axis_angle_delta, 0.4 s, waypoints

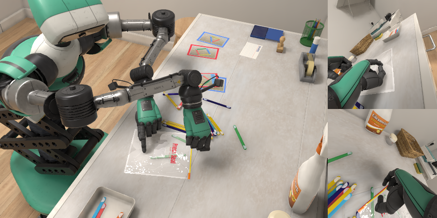R 696 -93 35, -13 1 -99, 72 -68 -11, 17, tips 16 22 107, 18 64 108, 6 44 74, -10 40 66, -22 39 59. L 521 -104 -6, 13 -20 -97, -55 80 -24, 0, tips 32 -78 94, 28 -109 122, 6 -40 64, -10 -38 58, -22 -38 55. Camera 856 -777 821, -27 68 -68, 92 38 2

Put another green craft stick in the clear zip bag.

right position: 0.1 1.3 -0.8; rotation: -0.08 -0.14 -0.99 30.3; gripper: 1.1; thumb: 0.1 0.8 -0.1; index: 0.0 -0.1 0.0; middle: 0.0 0.0 0.0; ring: 0.0 0.0 0.0; little: 0.0 0.0 0.0
left position: 0.0 0.0 -0.2; rotation: 0.89 0.46 -0.01 0.4; index: 0.0 0.1 0.1; middle: 0.0 0.0 0.1; ring: 0.0 -0.1 0.0; little: 0.0 0.0 0.1
